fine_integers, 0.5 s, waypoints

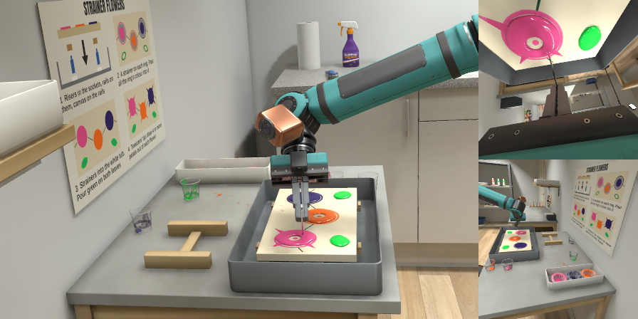R 543 41 127, 0 73 -68, -100 0 0, 2. Camera 543 1062 550, 10 -95 -29, -99 -8 -8
54299,4101,12685,-17332,17337,7578,155

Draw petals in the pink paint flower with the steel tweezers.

53007,928,11801,-17369,17364,7545,361
